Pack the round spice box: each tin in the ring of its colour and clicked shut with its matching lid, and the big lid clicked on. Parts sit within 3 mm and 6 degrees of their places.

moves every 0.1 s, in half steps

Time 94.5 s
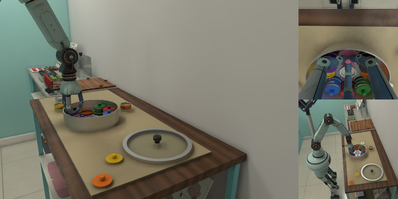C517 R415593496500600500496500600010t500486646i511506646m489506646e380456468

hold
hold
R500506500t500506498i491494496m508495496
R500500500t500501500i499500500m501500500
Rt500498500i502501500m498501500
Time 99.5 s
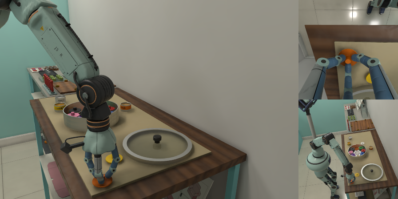C517 R467602394500600500496500600016t500484647i515509647m486508647e409478415

Ri496497500m505497500
Rt500500499i496497500m501499499
R500502500t500504498i496498498m505497497
Rt500510495i491495494m511494493
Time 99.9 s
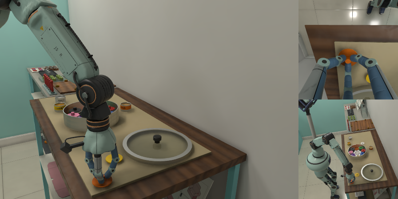C517 R467602394500600500496500600012t500485647i512507647m488507647e409478415

Rt500514493i486492491m517491490
Rt500514493i485491490m518490489
Rm517490490
hold
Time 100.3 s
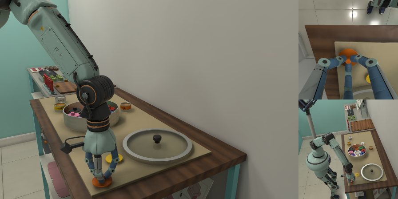C517 R467603394500600500496500600010t500487646i512507646m489507646e409478415

hold
R501480503
R501458510
R499442531
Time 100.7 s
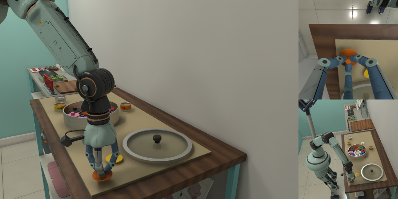C517 R467597395501600500496500600010t500487646i512507646m489507646e408475416

R498438554
R500452579
R502474599
R503488612
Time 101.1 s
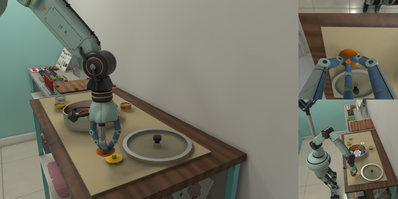C517 R468588413501600499496501600010t500487646i512507646m489507646e403468425

R503492612m516489490
R501494615502500501500
R502494614
R503494612
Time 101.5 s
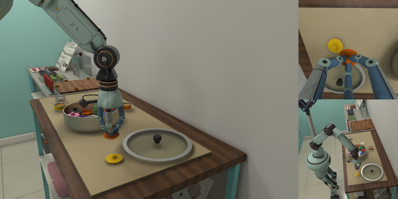C517 R468587438500600499496501600010t500487646i512507646m489506646e403466437

R501496611
R500496613
R500494613
R502492614
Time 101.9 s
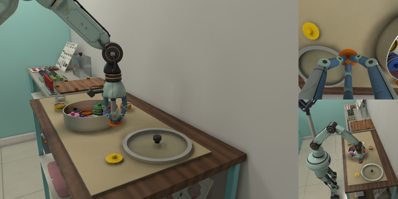C517 R469585463500600499496501600010t500487646i512507646m489506646e402467449

R503494612
R503496612
R502496614
R502494614503500499500
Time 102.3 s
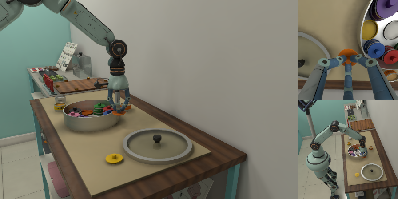C517 R469584487500600499496501600010t500487646i512507646m489506646e402471461

R500496613
R500496613
R500498613
R501498611
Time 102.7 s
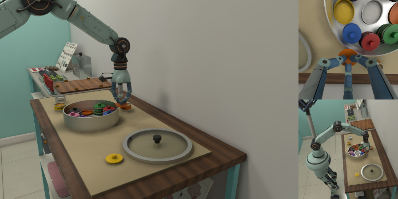C517 R470584511500600499496501600010t500487646i512507646m489506646e402479472

R503500612
R501510611502500501500
R501520608
R502524595
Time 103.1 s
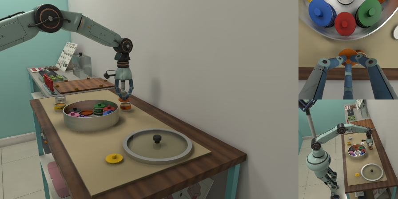C517 R470586535499600499497501600010t500487646i512507646m489506646e404493485

R501522575
R501518553
R501512534
R501506517i485491491m515489490
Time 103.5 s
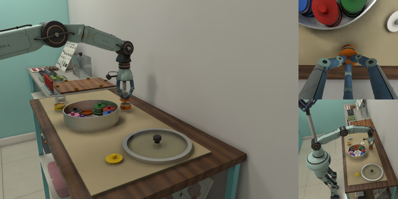C517 R470589545500600499497501600010t500487646i512507646m489506646e405508492

hold
hold
hold
hold
R503510499
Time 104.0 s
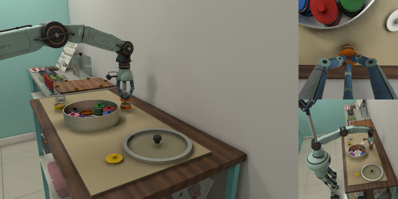C517 R470590546500600500497500600010t500487646i512507646m489506646e405508492

R504520501
R504524501
R502520501
R500520500
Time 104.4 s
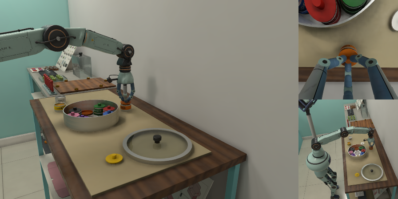C517 R471594546500600500497500600010t500487646i512507646m489506646e405512492

R500520500
R500520500
R500526500
R500526500
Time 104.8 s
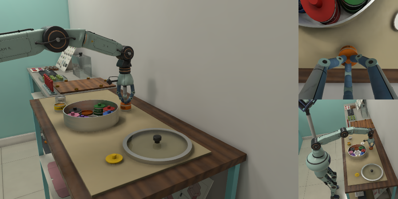C517 R471596546500600500497500600010t500487646i512507646m489506646e405513492

Rm517491490
hold
hold
R500506500500494500500
R498486499500488500500
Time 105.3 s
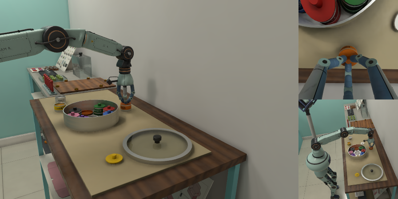C517 R471596545501600500495500600010t500487646i511507646m489506646e405512492

R491456496500482500500
R481426492500480500500
R461420484500480500500
R443428477499478502500
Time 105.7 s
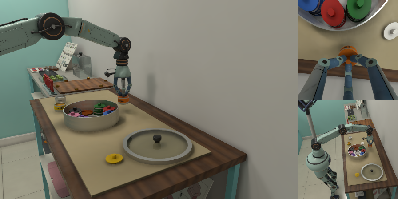C517 R466583544501600500481500598010t500487646i512507646m489507646e401497490

R428442471499478502500
R417460467499478502500
R411480465499478502500
R407496463499480502500
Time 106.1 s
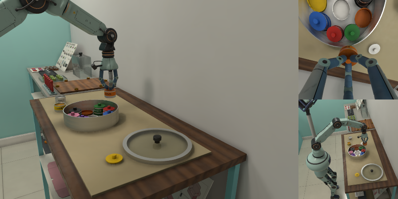C517 R449574537501600500465500594010t500487646i512507646m489507646e390474484

R407504463499480502500
R409504464500480500500i485492491m516489490
R418504468499482502500
R433502475499484502500
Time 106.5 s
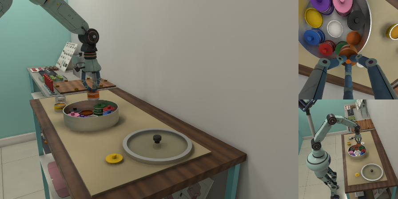C517 R430575529501600501452500588010t500487646i512507646m489506646e380462478

R454502482499490502500
R470502487499494502500
R484502495
hold
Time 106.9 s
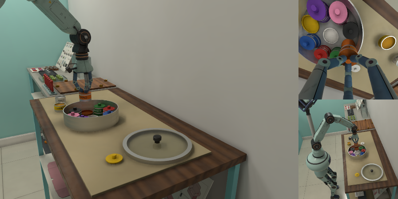C517 R423576526500600500447500585010t500487646i512507646m489506646e376458476

hold
hold
hold
R503514499
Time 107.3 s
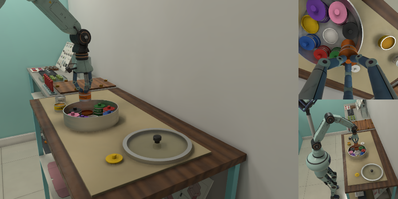C517 R422576526500600500447500585010t500487646i512507646m489506646e376458477

R503532499
R501546498
R500554500
R500552500
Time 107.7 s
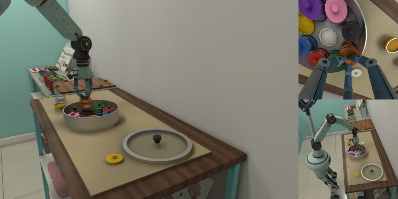C517 R423585526500600500447500585010t500487646i511507646m489506646e379462480

R500542500
R500532500
R500524500
R500518500
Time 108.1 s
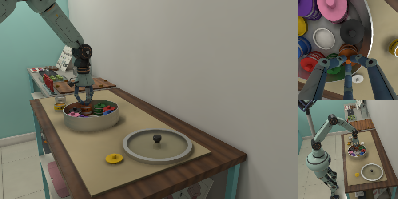C517 R423592526500600500447500585010t500487646i511507646m489506646e382466482

R500514500
R500508500
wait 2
R500504500t500507497i492495496m508494495
R500500500t500501500i499500500m501500500
Rt500498500i502501500m498501500
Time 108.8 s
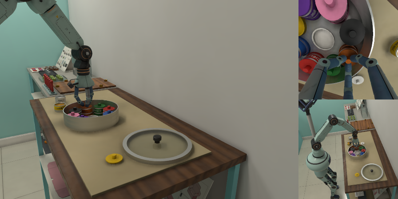C517 R423593526500600500447500585011t500486646i512507646m489507647e382467483

R500498500t500496500i503502500m497502500
Rt500495500i504502500m496502500
Rt500497500
Rt500498500m497502500
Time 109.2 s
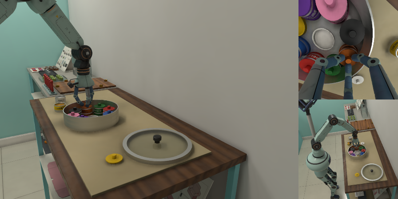C517 R423593526500600500447500585020t500481647i516509646m485509647e382466483

Rm498501500
R500498500t500495500i504502500m495503500
R500484500
R501466503
